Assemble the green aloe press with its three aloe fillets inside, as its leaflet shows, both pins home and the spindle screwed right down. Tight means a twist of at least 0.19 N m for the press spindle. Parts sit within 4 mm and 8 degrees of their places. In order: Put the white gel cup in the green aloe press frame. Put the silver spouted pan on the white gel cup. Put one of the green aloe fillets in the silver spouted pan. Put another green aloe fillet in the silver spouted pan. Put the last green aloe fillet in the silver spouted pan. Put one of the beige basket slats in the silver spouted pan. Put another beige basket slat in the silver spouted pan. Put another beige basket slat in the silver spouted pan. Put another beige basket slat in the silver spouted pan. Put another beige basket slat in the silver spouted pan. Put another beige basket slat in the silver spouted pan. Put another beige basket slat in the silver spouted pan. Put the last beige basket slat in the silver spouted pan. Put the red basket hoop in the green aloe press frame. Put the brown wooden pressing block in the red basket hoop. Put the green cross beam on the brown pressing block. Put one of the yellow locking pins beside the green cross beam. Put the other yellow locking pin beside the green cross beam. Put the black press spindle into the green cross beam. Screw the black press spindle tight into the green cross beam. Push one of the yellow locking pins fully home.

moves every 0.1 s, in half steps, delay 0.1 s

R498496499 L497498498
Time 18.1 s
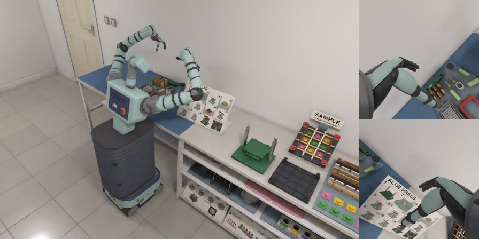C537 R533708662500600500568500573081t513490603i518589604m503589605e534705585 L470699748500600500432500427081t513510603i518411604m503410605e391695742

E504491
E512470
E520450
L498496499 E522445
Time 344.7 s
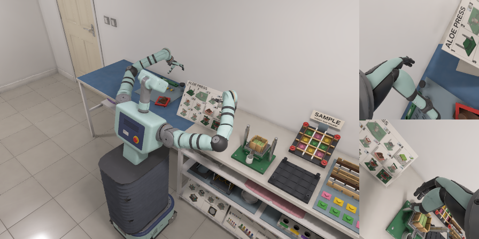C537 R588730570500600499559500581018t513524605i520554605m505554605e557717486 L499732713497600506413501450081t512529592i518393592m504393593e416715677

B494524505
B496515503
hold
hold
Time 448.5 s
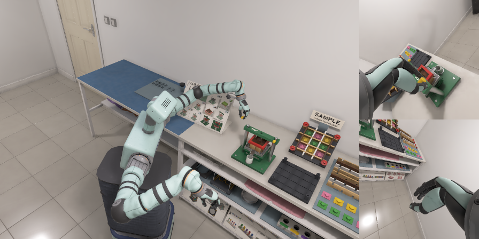C537 R540730403499600500600500491018t513524605i520554605m505554605e453718387 L611739569495600496435500576005t513473604i513449605m506462552e539723620

L494550437498478501500
L498544448496480501500
L506530475496488501500
L516516503
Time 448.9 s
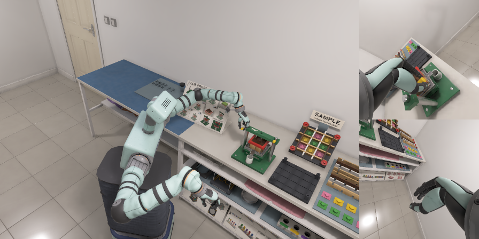C537 R540730403499600500600500491018t513524605i520554605m505554605e453718387 L610750555495600494424500565005t513473604i513449605m506462552e540726619

L512504511500498500500
hold
hold
hold
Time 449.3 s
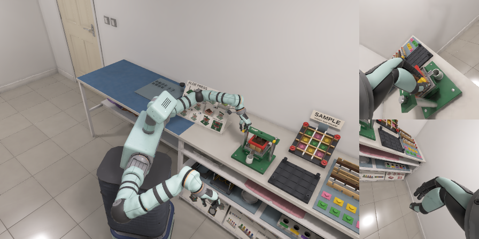C537 R540730403499600500600500491018t513524605i520554605m505554605e453718387 L612753555494600494422500563005t513473604i513449605m506462552e541727618

L499496504
L501496510501502497500
L503500509
L502504506
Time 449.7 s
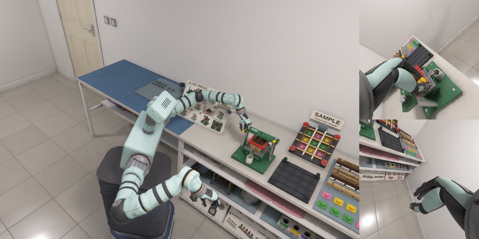C537 R540730403500600500600500491018t513524605i520554605m505554605e452718387 L613752556495600494423500563005t513473604i513449605m506462552e541727618

L499506503
L499504503
L498502501
L498502501
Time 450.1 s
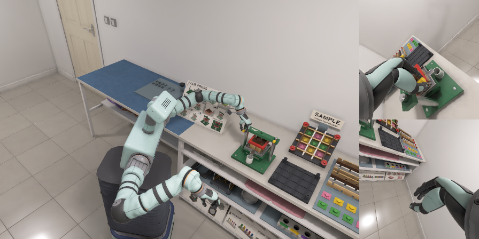C537 R540730403500600500600500491018t513524605i520554605m505554605e452718387 L613754557496600494423500563005t513473604i513449605m506462552e541728618

hold
hold
L496496501
hold
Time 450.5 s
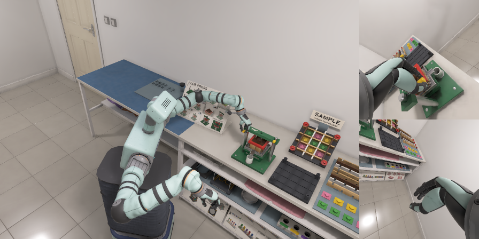C537 R540730403500600500600500491018t513524605i520554605m505554605e453718387 L613755557496600494423500563005t513473604i513449605m506462552e541728618

hold
hold
L499498503
L499498504501498502500
L499496504
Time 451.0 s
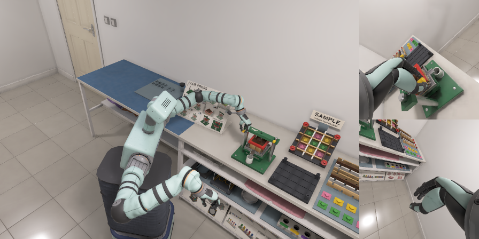C537 R540730403500600500600500491018t513524605i520554605m505554605e453718387 L613755557496600494423500563005t513473604i513449605m506462552e541728618

L499496504
L502498506
L503498508
L502496506499500498500t502493498i501507498
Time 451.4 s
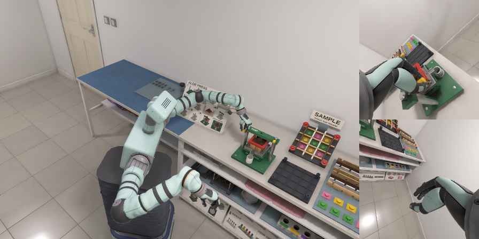C537 R540730403500600500600500491018t513524605i520554605m505554605e453718387 L614755557495600495422499563005t513473604i513449605m506462552e541728618

L501496504
L499498503
hold
hold
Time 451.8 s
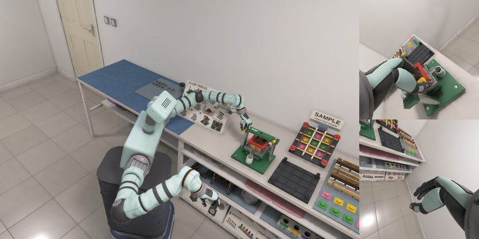C537 R540730403500600500600500491018t513524605i520554605m505554605e453718387 L614755558495600494422500563005t514473604i513449605m506462552e541729618

L503498508504500499500
L507498515505502496500
L510498518
L511496520
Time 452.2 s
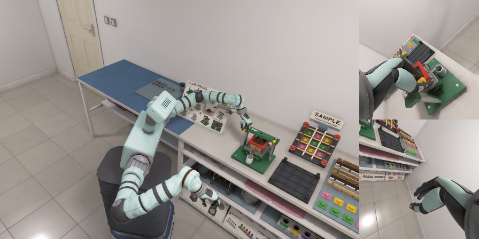C537 R540730403500600500600500491018t513524605i520554605m505554605e452718387 L615755560497600497423500563005t514473604i513449605m506462552e541729618

L510496518
L509498516
L506498513
L503496509
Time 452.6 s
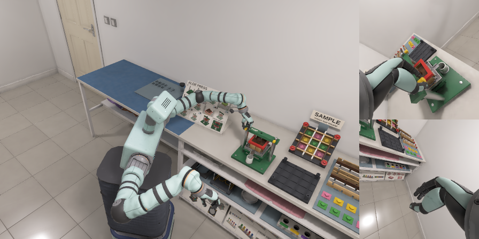C537 R540730403500600500600500491018t513524605i520554605m505554605e452718387 L618755563497600497423500564005t514473604i513449605m506462552e542729617

hold
hold
hold
Lt500497499i501504499
Lt500499500i500501500
